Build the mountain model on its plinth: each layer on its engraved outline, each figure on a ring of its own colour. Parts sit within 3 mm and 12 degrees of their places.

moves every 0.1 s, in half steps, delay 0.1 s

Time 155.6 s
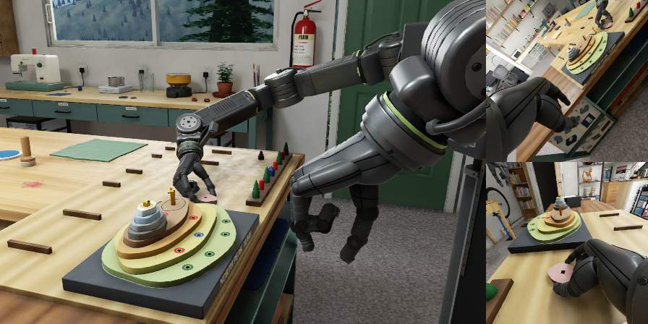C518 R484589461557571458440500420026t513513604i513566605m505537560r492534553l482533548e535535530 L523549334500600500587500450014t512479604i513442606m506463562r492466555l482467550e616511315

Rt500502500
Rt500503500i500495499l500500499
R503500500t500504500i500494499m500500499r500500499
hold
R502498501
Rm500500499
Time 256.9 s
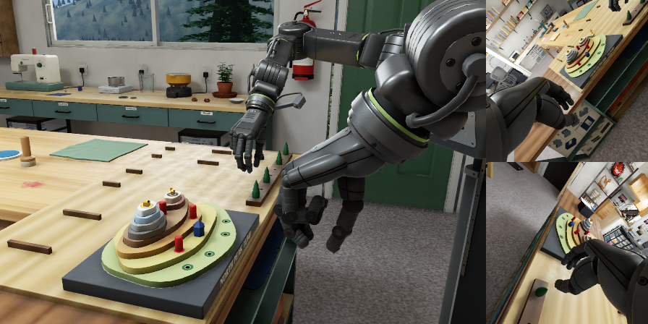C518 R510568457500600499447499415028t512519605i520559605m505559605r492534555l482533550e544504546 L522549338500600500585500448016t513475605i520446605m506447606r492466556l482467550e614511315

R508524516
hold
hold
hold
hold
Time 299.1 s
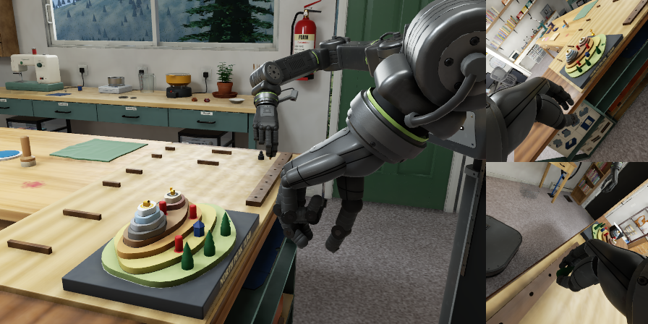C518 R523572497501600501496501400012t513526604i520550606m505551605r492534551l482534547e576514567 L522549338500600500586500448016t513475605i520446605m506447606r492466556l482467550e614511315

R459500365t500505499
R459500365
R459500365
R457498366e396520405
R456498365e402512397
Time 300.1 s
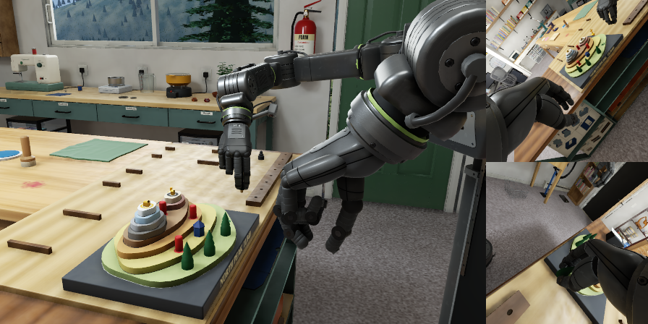C518 R504572439501600501496501400012t512526605i520550606m505551605r492534551l482534547e532524530 L522549338500600500586500448016t513475605i520446605m506447606r492466556l482467550e614511315

R472506407
R479510432
R485510454
R492508474
hold
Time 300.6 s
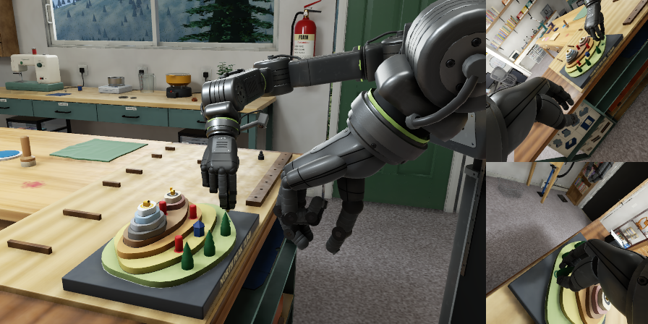C518 R498574420501600501496501400012t512526605i520550606m505551605r492534551l482534547e526526511 L522549338500600500586500448016t513475605i520446605m506447606r492466556l482467550e614511315

hold
hold
R500500503
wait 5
R502498504
hold
Re498494499
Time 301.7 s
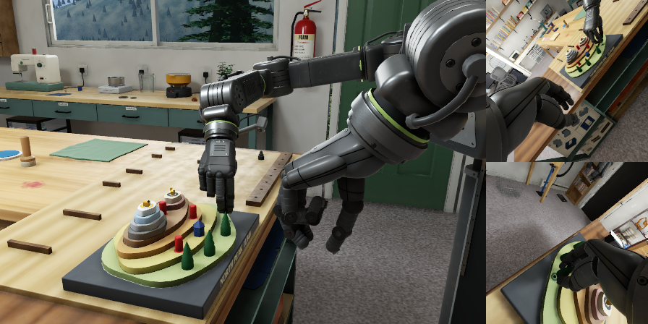C518 R497575419500600501496501400012t512526605i520550606m505551605r492534551l482534547e525527510 L522549338500600500585500448016t513475605i520446605m506447606r492466556l482467550e614511315

hold
hold
hold
hold
R500500503497500498500
R500504503494500495500
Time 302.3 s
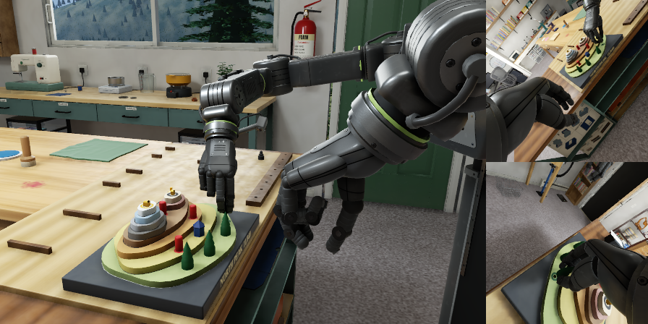C518 R497575419500600501496501400012t512526605i520550606m505551605r492534551l482534547e525526510 L522549338500600500585500448016t513475605i520446605m506447606r492466556l482467550e614511315

R502506504494500495500
R503508502495500496500
R503510502
R502512501
R502512501t502505499
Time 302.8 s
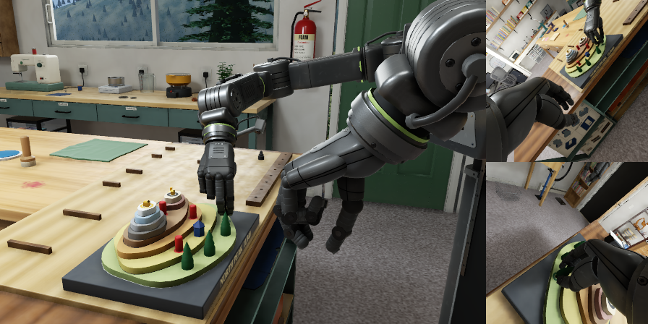C518 R497576419503600497496497400012t512526605i520550606m505551605r492534551l482534547e526528511 L522549338500600500585500448016t513475605i520446605m506447606r492466556l482467550e614511315

R500510503
R500506503
hold
hold
hold
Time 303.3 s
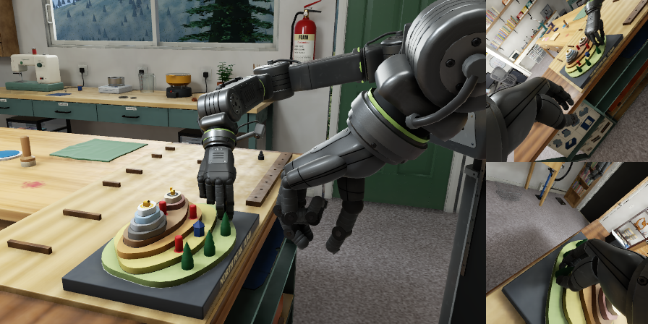C518 R497578419503600497496497400012t513525605i520550606m505551605r492534551l482534547e526529510 L522549338500600500585500448016t513475605i520446605m506447606r492466556l482467550e614511315

R503502502
R503506502t500504499i500497499
Rt500501500i500499500m500499500
R500504503t500499500i500501500m500501500
Rt500499500i500502500m500502500
Rt500498500i500502500m500503500
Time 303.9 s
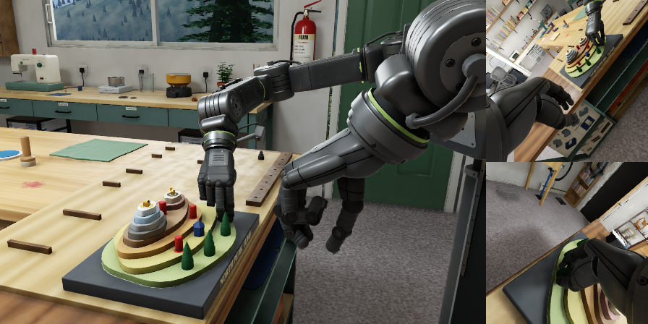C518 R497579419503600497496497400014t513524605i520551606m505552605r492534551l482534547e526529510 L522549338500600500585500448016t513475605i520446605m506447606r492466556l482467550e614511315

Rt500497500i500503500m500503500
R502494501t500496500i499506500m500504500r500500501
R502476501t500498500r500500502l500500501
R503456502t500501500i500503499m500501500r500499502l500499502
R503444502t500497500i500505499m500505500r500499502
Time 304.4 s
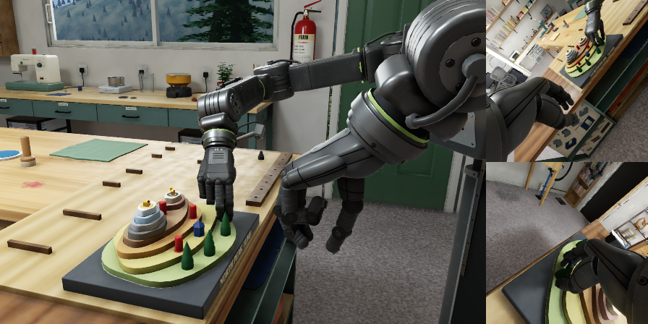C518 R497577419503600497496497400023t512521605i520557606m505556605r492534553l482534547e526529510 L522549338500600500585500448016t513475605i520446605m506447606r492466556l482467550e614511315

R502442507r500500502l501499502
R506452522r500500502
R509462544500502500500i500501500e507478540
R515472581l500500501e519480572
R520480610500504500500
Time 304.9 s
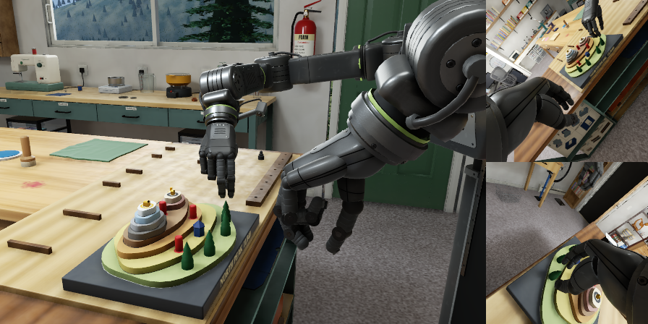C518 R498567423503600497496497400030t512518605i520561605m505561605r492534555l482532549e526524514 L522549338500600500585500448016t513475605i520446605m506447606r492466556l482467550e614511315

R525488628500504500500
R527492635500504500500
R527496637503504500500
R527498637503504500500
R527498637e580482597
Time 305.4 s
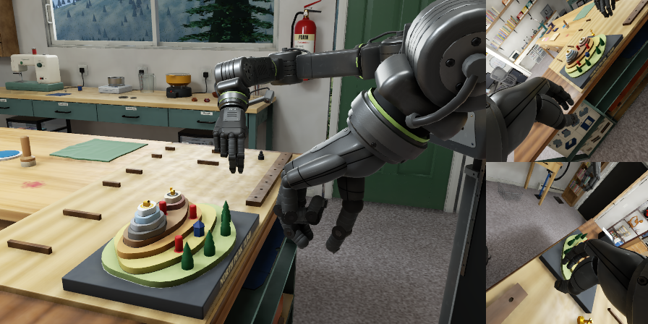C518 R503565450501600497492497400030t512518605i520561605m505561605r492534555l482532550e536522537 L522549338500600500585500448016t513475605i520446605m506447606r492466556l482467550e614511315

R527500637501504498500
R526500639501504498500
R528500640503504500500
R529500639503504500500
R527500637503504500500
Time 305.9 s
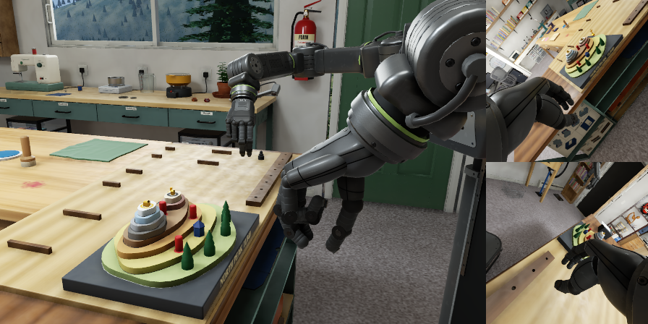C518 R508565480501600498489498401030t512518605i520561605m505561605r492534555l482532550e556518557 L522549338500600500585500448016t513475605i520446605m506447606r492466556l482467550e614511315

R527500637503504500500
R527500637
R527502637503504500500
R526504639503504500500
R526510639502504501500
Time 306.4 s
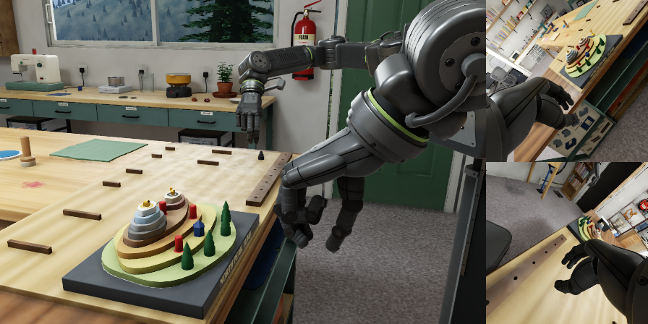C518 R514565509500600499486499401030t512518605i520561605m505561605r492534555l482532550e576513568 L522549338500600500585500448016t513475605i520446605m506447606r492466556l482467550e614511315

R526516636502504501500
R525526631502504501500
R523534620503504500500e540498507
R519544599e523500502
R517550575503502500500e509504502
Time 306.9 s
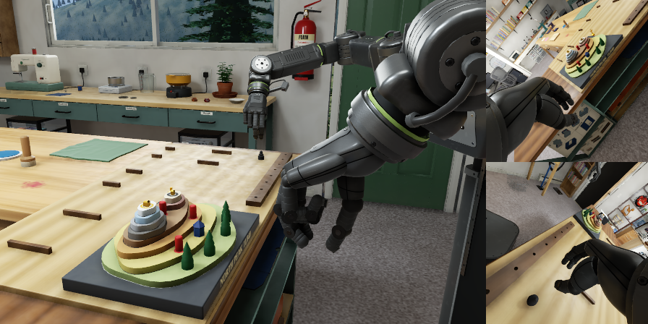C518 R518570536500600499483499401030t512518605i520561605m505561605r492534555l482532550e590509570 L522549338500600500585500448016t513475605i520446605m506447606r492466556l482467550e614511315

R510550547
R507542525
R504526511
hold
R502502501500502500500
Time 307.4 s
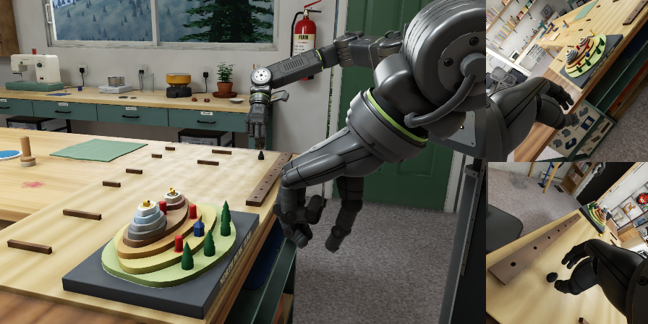C518 R520579545500600500483500402030t512518605i520561605m505561605r492534555l482532550e590510570 L522549338500600500585500448016t513475605i520446605m506447606r492466556l482467550e614510315

R502500501
hold
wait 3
R501498498
R502498497
hold
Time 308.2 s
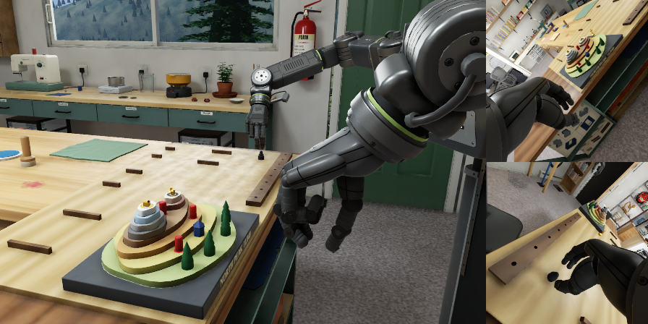C518 R520579545500600500482500402030t512518605i520561605m505561605r492534555l482532550e590510570 L522549338500600500585500448016t513475605i520446605m506447606r492466556l482467550e614510315

hold
hold
R501516498
R502530497500498500500
R502538497
R503536500
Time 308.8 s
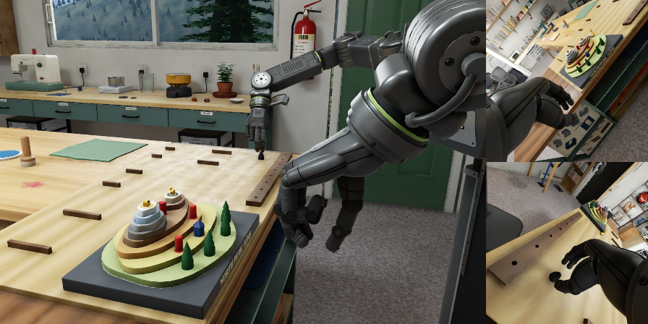C518 R520582544500600500482500402030t512518605i520561605m505561605r492534555l482532550e590510570 L522549338500600500586500448016t513475605i520446605m506447606r492466556l482467550e614510315

R503530500
R503524500
R503516500
hold
hold
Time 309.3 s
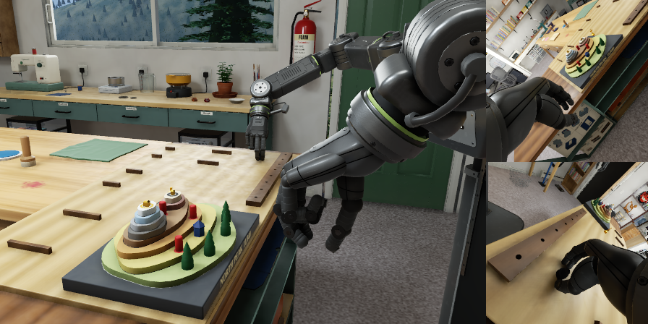C518 R520588544500600500483500402030t512518605i520561605m505561605r492534555l482532550e587511570 L522549338500600500585500448016t513475605i520446605m506447606r492466556l482467550e614510315

Rt500504500i500498500m500497500
Rt500506500i500495500m500495500
Rt500506500m500495500
Rt500506500i500495500m500495500
Rt500506500i500495500m500495500
Rt500506499i500495500m500495500
